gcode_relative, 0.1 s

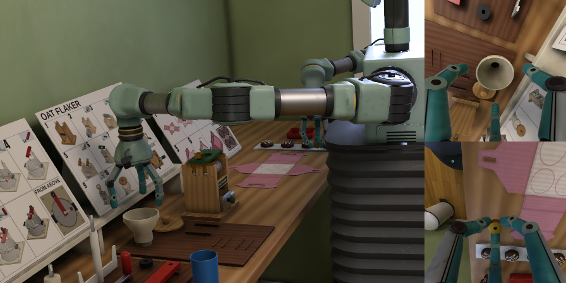R 294 -442 63, 0 0 -100, 84 -54 0, 20, tips 0 -17 146, 15 9 146, -16 10 146. L 644 303 135, 0 0 -100, 76 65 0, 106, tips 0 62 147, 53 -31 147, -52 -30 147. Base. Camera 17 1798 670, 27 -93 -25, -96 -25 -9

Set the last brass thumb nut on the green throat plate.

T1 G91 G1 X7.7 Y15.2 Z15.3 A0.0 B-0.1 C1.0 S4.5
T2 G91 G1 X0.0 Y0.0 Z0.0 A0.0 B0.0 C0.0 S106.5
